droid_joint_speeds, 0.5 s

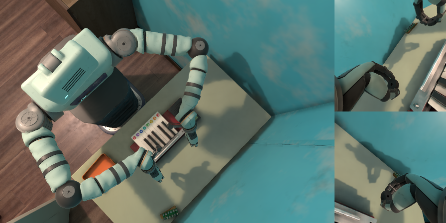R joints 111 40 -101 98 86 -85 131, 582 -54 88, -1 0 -100, 96 -26 -1, 22, tips 13 22 104, 20 57 105, 5 57 105. L joints 78 64 -66 108 75 -71 74, 581 167 87, -1 -1 -100, -97 26 0, 22, tips 12 -23 104, 20 -57 105, 6 -58 105. Torso joints 163. Base. Camera 499 69 1208, -8 10 -99, 71 71 1

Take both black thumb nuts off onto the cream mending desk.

[-0.34, -0.10, 0.09, -0.48, -0.41, 0.57, -0.83, 0.92, 0.000, 0.000, 0.000, 0.000, 0.000, 0.000, -0.001, -0.003, -0.001, -0.06, -0.38, -0.07, -0.52, -0.29, -0.05, 0.33, 0.91, 0.003, -0.013, -0.004, -0.001, 0.005, -0.002, -0.001, 0.007, -0.002, 0.000, 0.000, 0.000, 0.000]
